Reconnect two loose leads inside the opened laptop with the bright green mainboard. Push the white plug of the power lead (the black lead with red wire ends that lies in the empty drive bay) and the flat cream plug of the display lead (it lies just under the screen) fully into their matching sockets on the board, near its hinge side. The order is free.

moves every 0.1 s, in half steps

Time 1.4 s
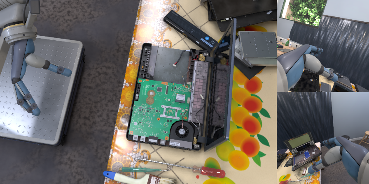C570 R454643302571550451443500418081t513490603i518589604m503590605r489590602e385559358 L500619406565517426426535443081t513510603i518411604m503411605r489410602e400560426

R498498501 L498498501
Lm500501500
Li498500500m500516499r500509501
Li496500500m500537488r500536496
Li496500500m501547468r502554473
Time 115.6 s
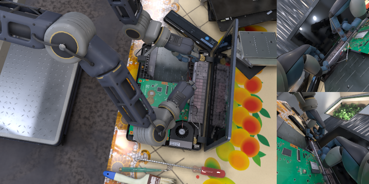C570 R534722332538579548550439561000t517537567i514540604m505536562r492534556e459654338 L540722356550585482420553529005t515473590i515448592m506463562r491466556e463625392

R496488486509484492500
R498492492
hold
hold
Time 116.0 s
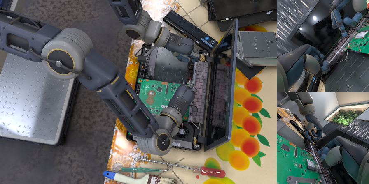C570 R534720330537576554543435562000t517537567i514540604m505536562r492534556e457659332 L540722356550585482420553529005t515473590i515448592m506463562r491466556e463625392

hold
L497498499502500503500t498511501i498488500
L495498499501498506500t498517503i498481502
L493498497503498510500
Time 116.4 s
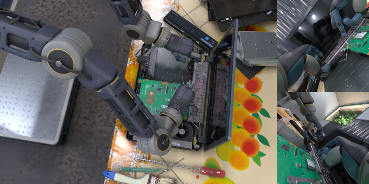C570 R534720330537576554543434562000t517537567i514540604m505536562r492534556e457659332 L539723355547586483418550529024t513485593i513434593m506463562r491466556e462624391

L491500496505498516500t499509500
R497498499 L487498494508498521500t499506500
L484500493508498525500
L484502493508498525500t500502500
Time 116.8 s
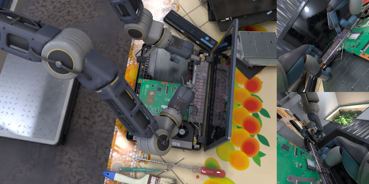C570 R534721330537576554543434562000t517537567i514540604m505536562r492534556e456659332 L536723354533594489411535530034t512493593i513429594m506463562r491466556e460620390

L485502495508498525500
L484502493508498525500
L486500492507498524500
L486498492508498521500
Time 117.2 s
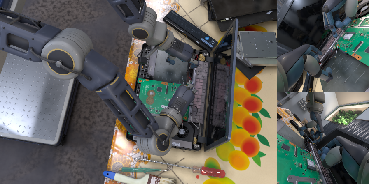C570 R534721330537576554543434562000t517537567i514540604m505536562r492534556e456659332 L533724353516599495406517530034t513493593i513429594m506463562r491466556e458618387

L488498496507498519500
L491500496504500514500
L495500499503500510500
hold
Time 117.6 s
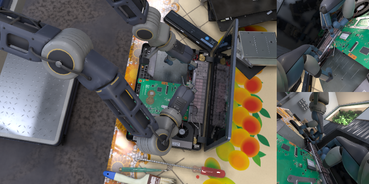C570 R534721330537576554543434562000t517537567i514540604m505536562r492534556e456659332 L531725352506600498405507530034t513493593i513429594m506463562r491466556e456617383

hold
hold
L499498503498500497500t501489498i501511498
L502500503499498494500t501487498
L505500504498498489500t501489498i501510498
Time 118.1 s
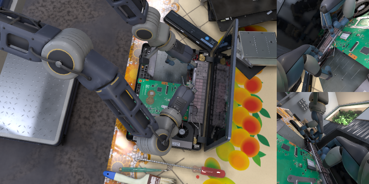C570 R534721330537576554543434562000t517537567i514540604m505536562r492534556e456659332 L532725352509600498405509529023t513485592i514437592m506463562r491466556e456618383

L505502504497498488500t501491499i501506499
L507502508496498489500i501505500
L506500506496498489500i501505500
L506500506497498488500i500501500
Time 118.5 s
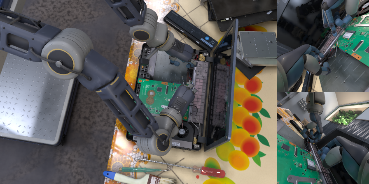C570 R534721330537576554543434562000t517537567i514540604m505536562r492534556e456659332 L534725353517598495406518528010t514476591i515444592m506463562r491466556e457619385

L506502506496498486500t499503499i500504499r500500499
L506502506496498486500t500501500i500502500
L506502506496498489500t500501500i500501500
L505502504496498489500t501497499i501503499m500500499r500500499
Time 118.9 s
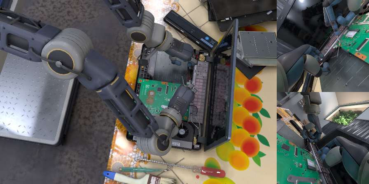C570 R534721330537576554543434562000t517537567i514540604m505536562r492534556e456659332 L535726354526596493407527526010t514477590i515446591m506463562r491466555e458621385

L506502506497498488500t500499500i500501500m500500501r500500501
L505506504497498490500t500497499i500504499m500500499r500500499
L505510504499498494500t500499500i499500500m500500501r500500501
L502514503t500496499i500503499m500500499r500500499
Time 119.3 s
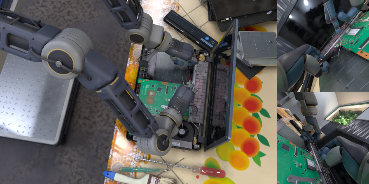C570 R534721330537576554543434562000t517537567i514540604m505536562r492534556e456659332 L537728355532594492409534524006t514475590i515449591m506463562r491466555e459624385

L501512502499500498500t500499501i500498501m499500501r500500501
L501510502t500500501
L498508501
hold
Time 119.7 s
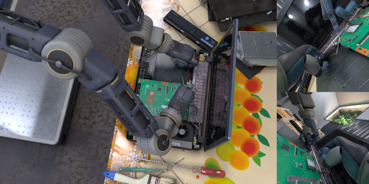C570 R534721330537576554543434562000t517537567i514540604m505536562r492534556e456659332 L537730355533594491409534524006t514474590i515447592m505463562r491466556e460626385

hold
hold
Li499500500
Lt500495500i500505500
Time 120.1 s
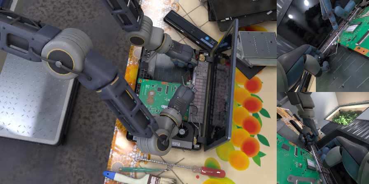C570 R534721330537576554543434562000t517537567i514540604m505536562r492534556e456659332 L537731355533594491409534524006t514474591i515447592m505463562r491466556e460626385

hold
Li501505500
Lt500497500i501505500
Lt500498500i501505500
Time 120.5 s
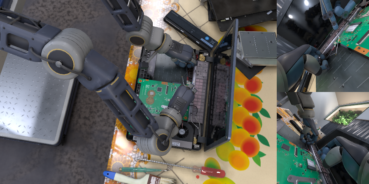C570 R534721330537576554543434562000t517537567i514540604m505536562r492534556e456659332 L537731355533594491409534524000t514469591i516452592m505463562r491466556e460626385

Lt500498500i500505499
Lt500497500i500506499
Lt500496499i501506498
Lt500495499
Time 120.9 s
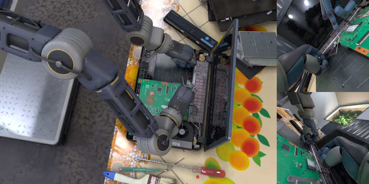C570 R534721330537576554543434562000t517537567i514540604m505536562r492534556e456659332 L537731355533594491409534524000t514468592i515455593m505463562r491466556e460626385

Lt500498498i500503498
Lt501496497i501505496m500500498r500500498
Lt501495497
L500496500m500500497r500500497
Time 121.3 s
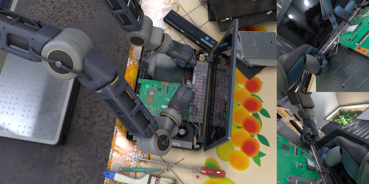C570 R534721330537576554543434562000t517537567i514540604m505536562r492534556e456659332 L537731355533594491409534524000t515468591i516455592m505463561r491466554e460626385

L500494500t500495498m500500497
L499490498r500500498
L498488497m500500497r500500498
L500486496
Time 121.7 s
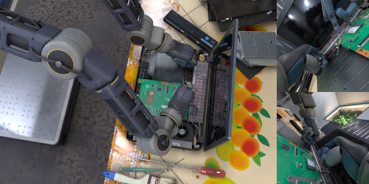C570 R534721330537576554543434562000t517537567i514540604m505536562r492534556e456659332 L538729355533594491409534524000t515468591i516455592m505463558r491466552e460625385

L500488493r500499498
L500490493
hold
hold
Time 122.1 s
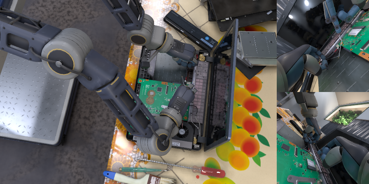C570 R534721330537576554543434562000t517537567i514540604m505536562r492534556e457659332 L538728354533594491409534524000t514468591i516455592m505463556r491465550e459625385

hold
hold
L496494493501500502500t501496498i500505498
L496492489501500506500t501497498i500504498
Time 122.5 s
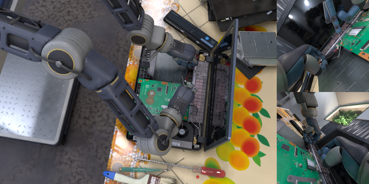C570 R534721330537576554543434562000t517537567i514540604m505536562r492534556e456659332 L538728354532594492409534523000t514468591i516455592m505463556r491465550e459624385

L495492484503500510500m500500501r500500501
L496492481504500511500
L499494482503500512500m500500502r500500502
L500496484503498512500m500500502
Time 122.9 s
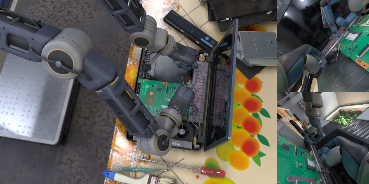C570 R534721330537576554543434562000t517537567i514540604m505536562r492534556e456659332 L537727351525597494406525524000t514467590i516457591m505463557r491465551e457623382

L499496482504498514500t500499500i500501500m500500502
L498496480504498514500r500501501
L499496482503498512500m500500501
L497496483501500509500m500500501r500500501
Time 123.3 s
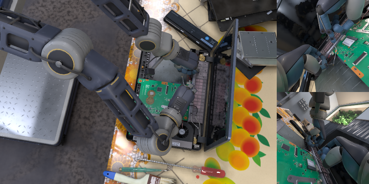C570 R534721330537576554543434562000t517537567i514540604m505536562r492534556e456659332 L537727347515599496404515523000t514467590i516457592m505464559r491466552e454625376

L497496488501500506500r500500501
L497498490t501499500m500500501
L497498490502500503500
L499498494
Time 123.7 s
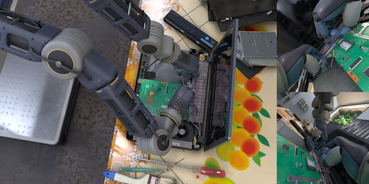C570 R534721330537576554543434562000t517537567i514540604m505536562r492534556e456659332 L537727344511599497403512523000t514467591i516457592m505464559r491466553e452626373

hold
hold
hold
L498498508498500497500t500500499i500500499
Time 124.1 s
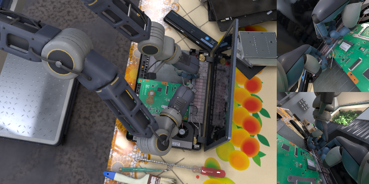C570 R534721330537576554543434562000t517537567i514540604m505536562r492534556e456659332 L537727344511599498403511523000t514467591i516456592m505464560r491466553e452626372

L496496516498502492500t500503500i500496500m500500502r500500501
L497496525496502486500t500506500i499492500r500500502
L496496528496504481500t500507500i499491500m500500502
L496496533496504481500i499494500
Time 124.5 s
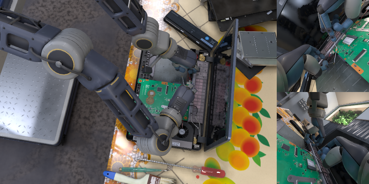C570 R534721330537576554543434562000t517537567i514540604m505536562r492534556e456659332 L537726349522597495406522525004t514472590i515449592m505464562r491466555e456623380

L496496528494502483500e523494547
L498502524496500486500
L501508521496500489500
L500512516498500492500
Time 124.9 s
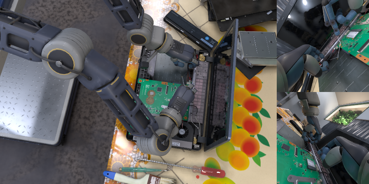C570 R534721330537576554543434562000t517537567i514540604m505536562r492534556e457659332 L537727354531595492409532525006t514474590i515447592m505464562r491466555e459623387

L501514513499498494500
L500510507
L500508504
L499508503499500498500
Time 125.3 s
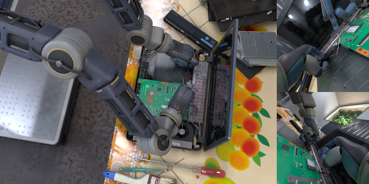C570 R534721330537576554543434562000t517537567i514540604m505536562r492534556e457659332 L537730355533594492409534524006t514474590i515447592m505464562r491466555e461626387

L498506501
hold
hold
hold
hold
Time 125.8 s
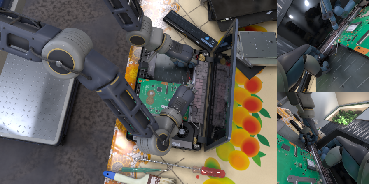C570 R534721330537576554543434562000t517537567i514540604m505536562r492534556e457659332 L537731355534594491409535524006t514474590i515447592m505464562r491466555e461627388

hold
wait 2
Lt500495500i500505500
hold
Li501505500
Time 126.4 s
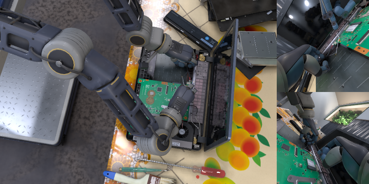C570 R534721330537576554543434562000t517537567i514540604m505536562r492534556e457659332 L537731355534594491409535524002t514471590i515450592m505464562r491466555e461627388

L497498499i501506499
Lt500498500
Lt500498500i500505499
Lt500497500i500505499
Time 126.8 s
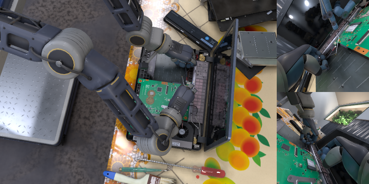C570 R534721330537576554543434562000t517537567i514540604m505536562r492534556e457659332 L537731355534594491409535524000t514469590i516454592m505464562r491466555e461627387

Lt500496500i501505499
Li501505499
Lt500499499i500502499
Lt501496497i501505496
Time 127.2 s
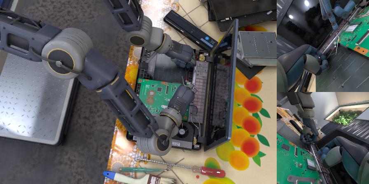C570 R534721330537576554543434562000t517537567i514540604m505536562r492534556e457659332 L537731355534594491409535524000t514468592i516455593m505464562r491466555e461627387

Lt501493496i501508495m500500498r500500497
Lt501492496i502509495m500500497
hold
L497498502501504502500i502508495m500500497r500500498
